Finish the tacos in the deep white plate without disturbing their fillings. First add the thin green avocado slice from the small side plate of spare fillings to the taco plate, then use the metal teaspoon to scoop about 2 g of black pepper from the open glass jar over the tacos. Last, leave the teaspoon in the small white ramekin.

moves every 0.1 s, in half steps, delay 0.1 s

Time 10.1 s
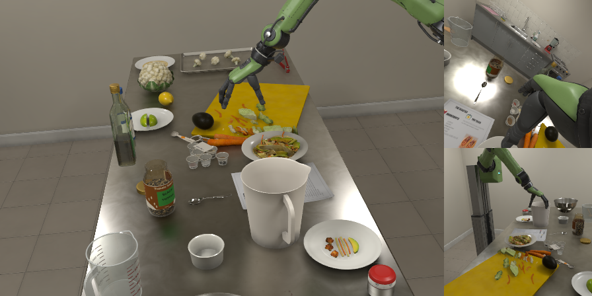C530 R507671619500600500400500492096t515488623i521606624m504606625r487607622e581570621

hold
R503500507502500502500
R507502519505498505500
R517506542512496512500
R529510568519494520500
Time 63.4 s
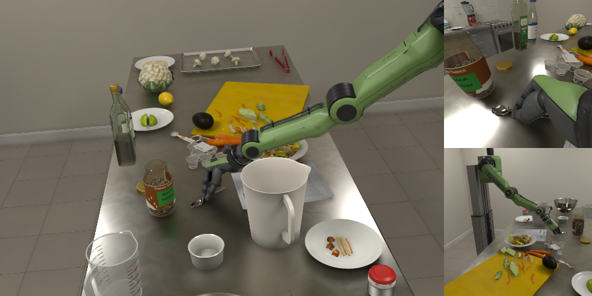C530 R475730584462582457442515580000t515537625i516553626m506544568r490541560e575657578

R508466510502502502500
R523466520501506504500
R548474537501510508500
R573484547500512512500
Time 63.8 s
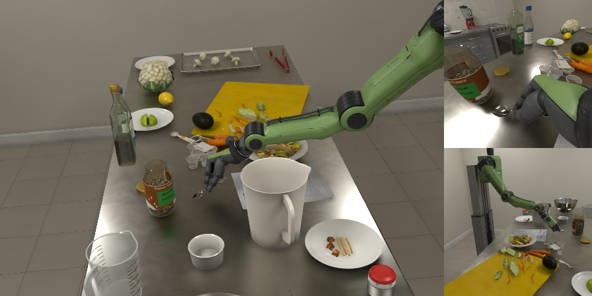C530 R480723589457581460445512583000t515538625i516553626m506544568r490541560e588667582

R592486543498512512500t502508498i500499499
R600480532496512511500
R604474518494510509500t502509497i500498498m500500499
R606470509493510507500r500500499
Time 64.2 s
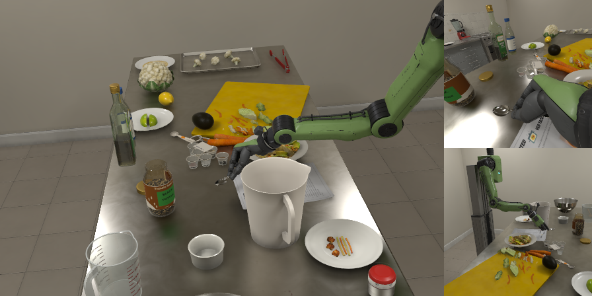C530 R501719597448576462452510587000t516539625i516555626m506544568r490541560e613678593

R605470504491512503500t502510497i501495497m500500498
R605474504490514498500t501507498i501493497r500501498
R606480509489516496500t499505498i501494498m500501498
R607486513489520492500r500501498
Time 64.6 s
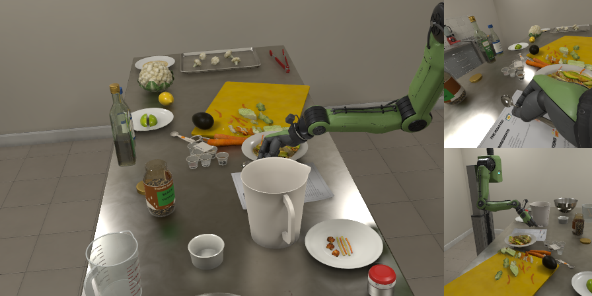C530 R524713599444574463461516591000t516543623i516553625m506544566r490542559e635677603

R604490520492524488500m500500498
R601494526495526485500
R600494534497530483500
R595494539499532484500t500505499
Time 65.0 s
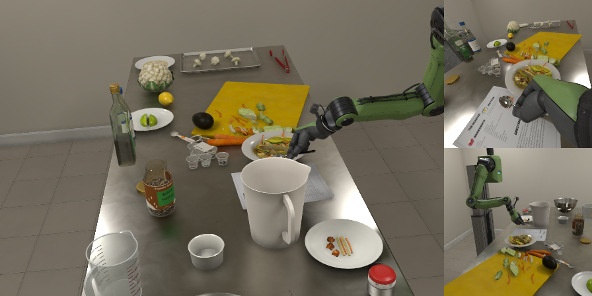C530 R544711604445577469478523595000t516543623i517553625m506544565r490543557e647672612

R585494548503534484500
R576496554504536487500
R565496558508536487500
R556496563512534488500
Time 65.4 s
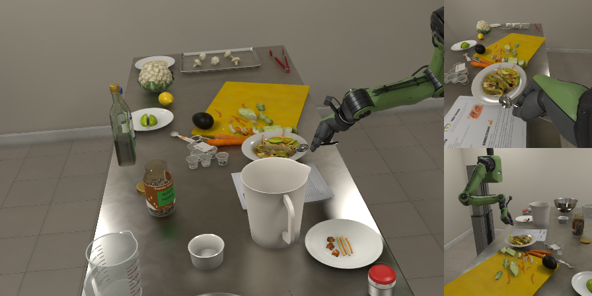C530 R564710616448584487509521597000t515543624i517553625m506544564r490543557e656660625

R545498569514534490500
R536498573516536493500
R529498578517536495500t500504499i501496499
R524500581519534497500t500502499i500498499m500500501r500499501
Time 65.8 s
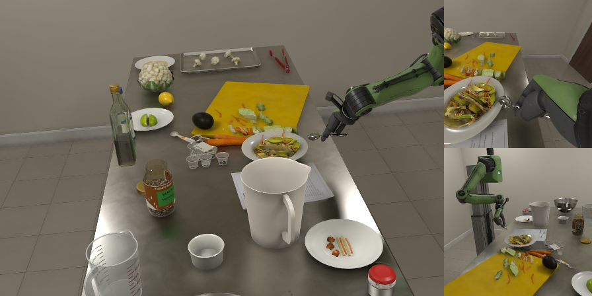C530 R573710633452587509535509593000t515543624i517553625m506544564r490543557e654655631

R522502583519532497500m500500502r500499502
R522500585519534497500i500497499m500500503
R522498585518534499500r500500502
R522498583518532499500
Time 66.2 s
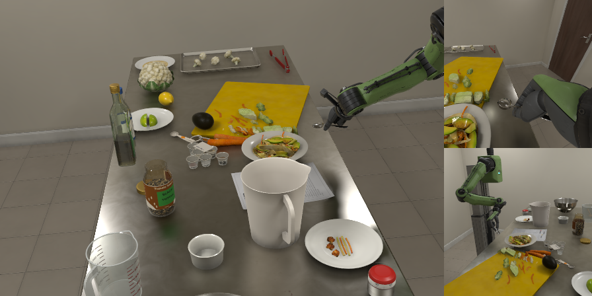C530 R577710649457585530554498584000t515543624i516554625m506544567r490542559e652652633

R522496569516528499500
R519496552512522500500
R513496533508514499500
R507496517504506499500
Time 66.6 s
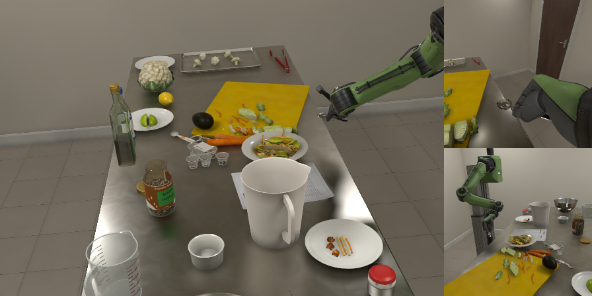C530 R582710664465581546569489571000t515542624i516554625m506544568r490542560e649651635

R503498507502502500500
hold
hold
hold
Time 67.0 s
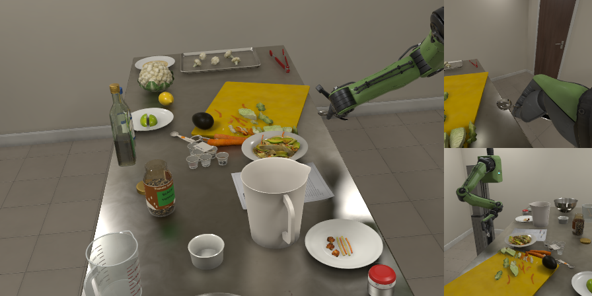C530 R582709665465581548570489570000t515542624i516554625m506544568r490542560e648651635

R500506500e500508500
R500522500e500524500
R500540498e500538498
R500550498e500548498
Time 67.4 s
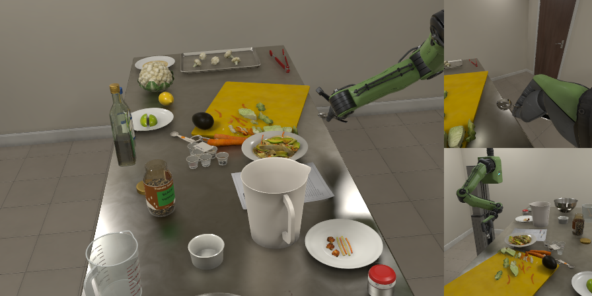C530 R582713665465581547570489571000t515542624i516554625m506544568r490542560e648653635

R500554498e501550496
R500550500e500548498
R498544498e500544500
R498532498e497538504
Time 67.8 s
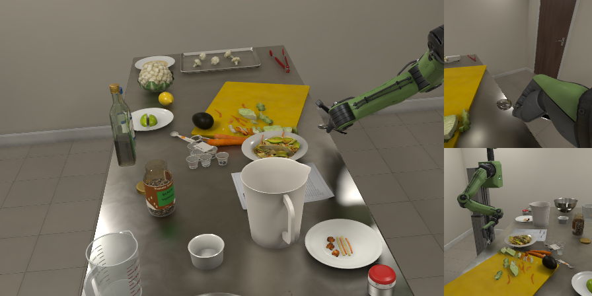C530 R582724665465581547570489571000t515542624i516554625m506544568r490542560e649663634

Re500522502
R500502500
hold
hold
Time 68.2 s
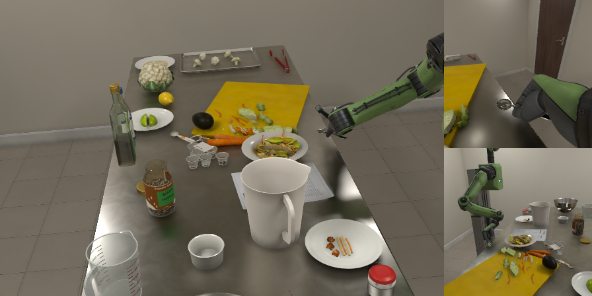C530 R582727665465581548570488571000t515542624i516554625m506544568r490542560e648668635

hold
R500498500500498500500
R502496498500496500500
R503494496500490498500
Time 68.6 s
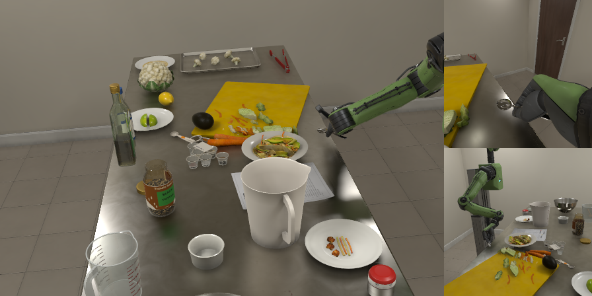C530 R582727665465581547569488571000t515542624i516554625m506544568r490542560e649667635

R505494495500486498500
R508496491500482498500
R506500487498480498500
R505506485496480499500
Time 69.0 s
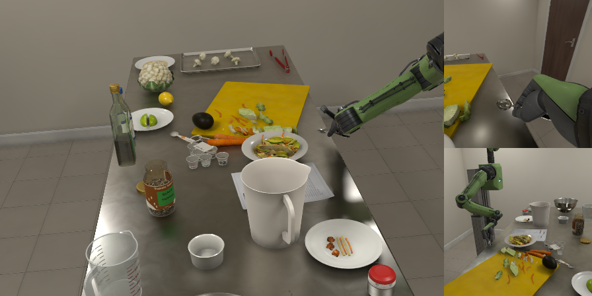C530 R583726664461581543561487579000t515542624i516554625m506544568r490542560e651663638

R505510485494482499500
R499514484492482501500
R493516483491486503500
R494516489493492503500
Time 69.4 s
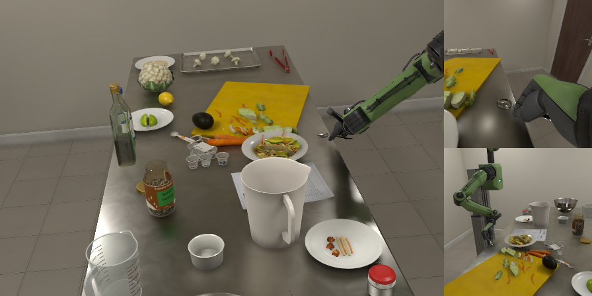C530 R583728660456583533549492587000t515542624i516554625m506544568r490542560e654658640

R497514495496498501500
R500510500498500500500
R500506500
hold
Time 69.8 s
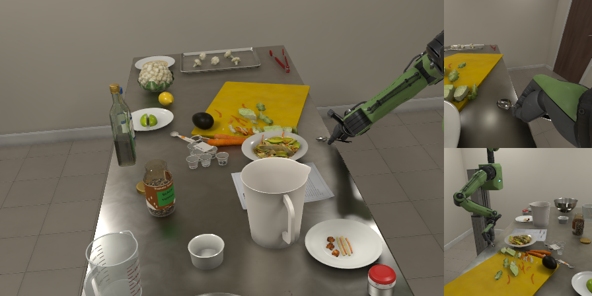C530 R582731659455584530548495588000t515542624i516554625m506544568r490542560e655659639

hold
hold
Rt500501499i500498499m500500501r500499501
Rt500494500i500504500m500499503r500499503
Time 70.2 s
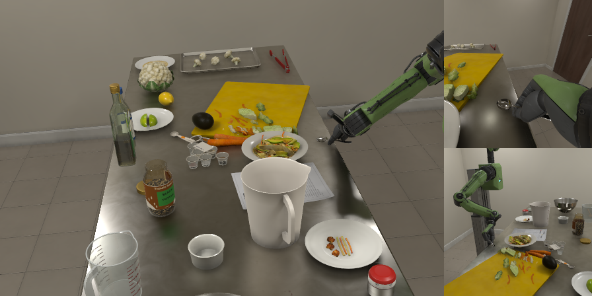C530 R582731659455584530548495588000t515542624i516554625m506544568r490542560e655659639

Rt500487501i499511501m500499504r500499505
Rt500485501i499513501m500499504r500499505
Rm500499503
Rm500500502
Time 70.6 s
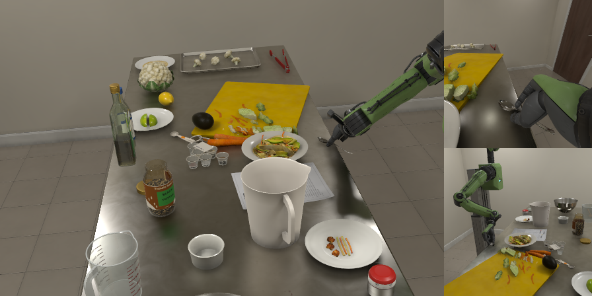C530 R582731659455584530548495588009t515530624i516565626m506543572r490540566e655659639

Rm500501502
Rt500498500
hold
Rt499499500
Rt499499500
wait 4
Rt499500500
hold
hold
R500498498
R500494498
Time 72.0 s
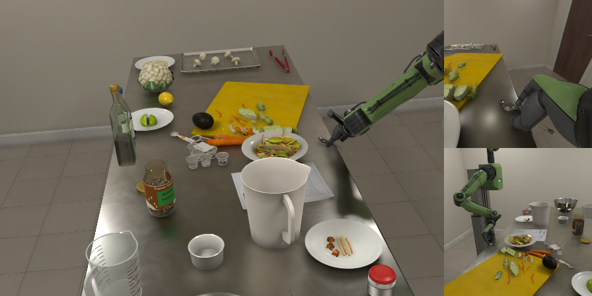C530 R582731659455584530548495588015t515526624i515568626m506544574r490540566e654659639

R500486498504500501500
R500478498506500501500
R500472500508500501500t501500500
R500468500508500503500
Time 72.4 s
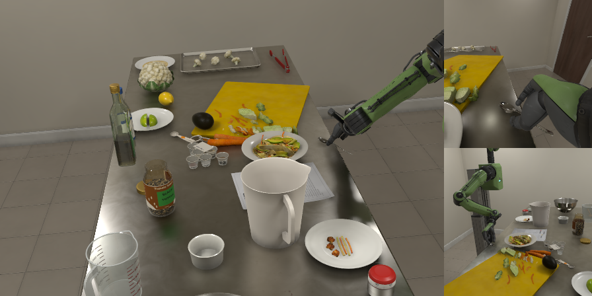C530 R582727659454583532548493588015t514526624i515568626m506544574r490540566e653656641

R500474498506500503500
R500482498504500501500
R500490500
R498496500502500500500
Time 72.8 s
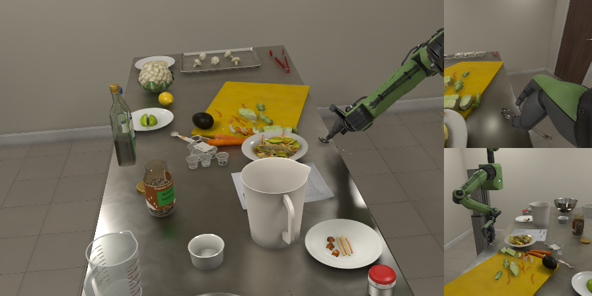C530 R583722659453581535548490587015t515526624i515568626m506544574r490540566e652653643

hold
R500500500
hold
Rt500496501i500506501m500500504
Rt499485502i501517502m499504521
Rt500472501i504528501m498526543
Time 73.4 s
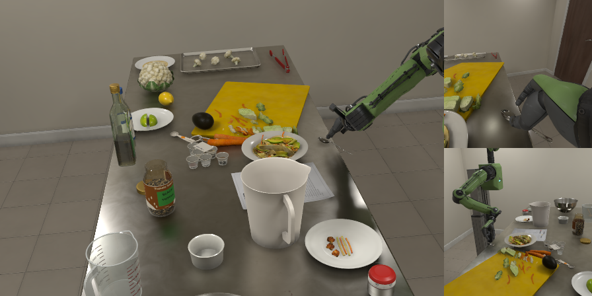C530 R582722659453581536548490587019t515524625i515571627m506544577r490540566e652653643

Rt500469498i505531497m499548544
Rt501476497i506521496m500556527
Rt500487497i505510497m502534507
Rm502519500
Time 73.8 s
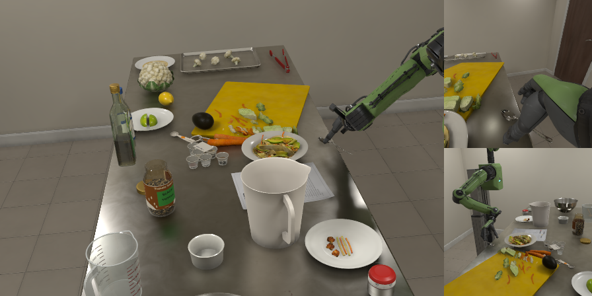C530 R582722659453581536548490587095t515490624i521604625m505595626r490540566e652653643

hold
R498500500t500504501i500493501m500495500
R495496507503494494500t500512502i500484502m500488500
R487494518506488487500t500516501i500485501m500488500
